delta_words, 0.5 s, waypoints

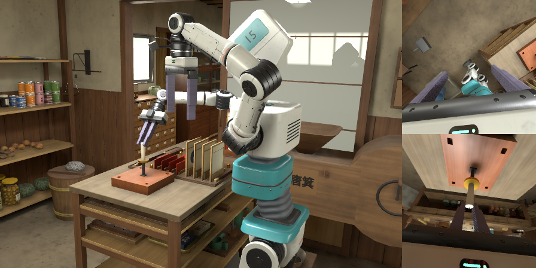R -259 405 1568, -31 77 -57, 88 -1 -48, 21. L -58 173 1065, 0 100 0, -50 0 87, 128. Base. Camera 604, 1 22 98, 100 -3 0

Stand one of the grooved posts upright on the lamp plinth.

R right 1 up 2 open 16
